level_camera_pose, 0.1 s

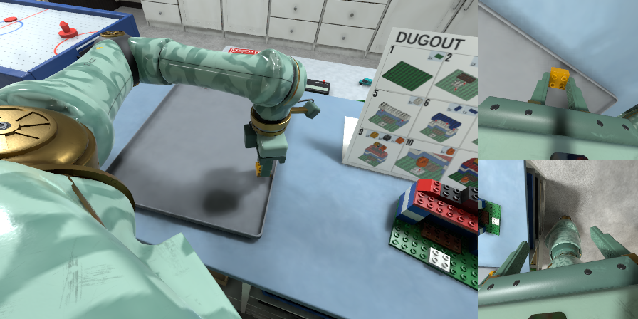R 359 148 -194, 0 100 0, 2 0 -100, 110. L 55 395 303, 1 100 1, 10 1 -99, 30. Base. Head 50 51. Camera 444, 0 78 63, 100 0 0
R590537202500600500502500400110 L514599326501600501510501401030 B500500500 E500500

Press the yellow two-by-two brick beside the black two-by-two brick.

L518597324501600500507500400021
